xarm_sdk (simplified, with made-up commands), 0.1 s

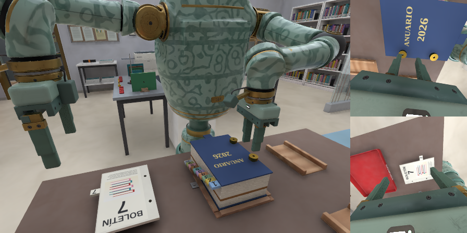R 363 -500 230, -1 0 -100, -100 9 1, 110. L 400 -59 139, 1 1 -100, -98 22 0, 37. Base. Camera 713 -401 403, -86 33 -40, 37 93 -3
right.set_servo_cartesian([363.0, -500.1, 230.1, 179.6, -0.1, -95.0])
right.set_gripper_position(850)
left.set_servo_cartesian([400.4, -58.8, 139.2, -179.7, 0.4, -102.5])
left.set_gripper_position(286)
base.move(0.0, 0.0, 0.0)

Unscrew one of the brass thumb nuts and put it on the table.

left.set_servo_cartesian([415.2, -60.1, 131.2, -179.4, 0.2, -98.5])
base.move(0.2, 0.0, 0.0)
